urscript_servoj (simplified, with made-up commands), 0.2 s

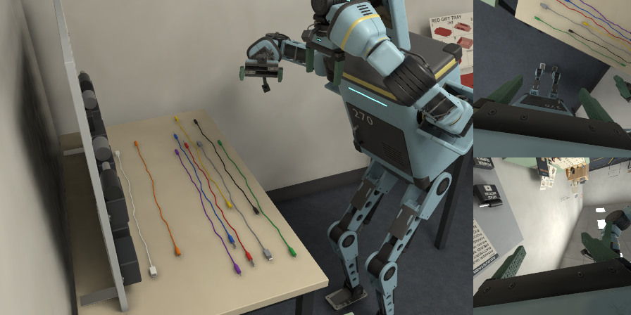R joints 97 86 -60 137 -45 5 -40, 443 -194 425, 57 81 8, -81 58 -5, 110. L joints 148 10 -71 85 -56 115 -92, 366 13 486, 0 0 -100, 0 -100 0, 110. Torso joints 426. Base. Camera 1225 980 1007, -43 -73 -53, -86 52 -3
right: servoj([1.6860, 1.4952, -1.0547, 2.3899, -0.7876, 0.0943, -0.6895])
right: rq_move(0)
left: servoj([2.5825, 0.1796, -1.2310, 1.4784, -0.9832, 2.0030, -1.6069])
left: rq_move(0)
set_torso([0.426])
set_base([0.000, 0.000, 0.0000])

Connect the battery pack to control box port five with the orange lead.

right: servoj([1.8953, 1.4491, -1.3100, 2.3847, -0.9615, 0.2692, -0.8432])
left: servoj([2.5853, 0.1786, -1.2301, 1.4754, -0.9828, 2.0045, -1.6075])
set_torso([0.425])
